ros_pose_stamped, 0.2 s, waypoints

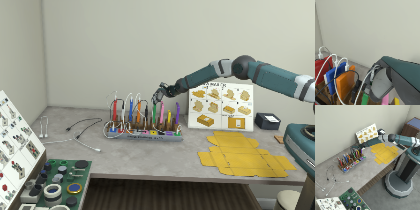R 593 -637 174, 56 -4 -83, 7 -99 10, 0, tips 18 42 105, 19 54 108, 6 43 67. Base. Camera 695 742 707, -9 -93 -37, -99 6 10
pose: {position: {x: 0.5929, y: -0.6374, z: 0.1738}, orientation: {x: 0.955, y: 0.046, z: 0.291, w: 0.038}}
gripper: {position: 0.0000}
thumb: {thumb_x: 0.0180, thumb_y: 0.0416, thumb_z: 0.1050}
index: {index_x: 0.0192, index_y: 0.0541, index_z: 0.1078}
middle: {middle_x: 0.0060, middle_y: 0.0434, middle_z: 0.0671}
base: {forward: 0.0000, left: 0.0000, turn_left: 0.000}

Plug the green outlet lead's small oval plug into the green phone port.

pose: {position: {x: 0.5931, y: -0.6373, z: 0.1737}, orientation: {x: 0.955, y: 0.047, z: 0.292, w: 0.037}}
thumb: {thumb_x: 0.0180, thumb_y: 0.0421, thumb_z: 0.1046}
index: {index_x: 0.0194, index_y: 0.0525, index_z: 0.1068}
middle: {middle_x: 0.0067, middle_y: 0.0439, middle_z: 0.0673}
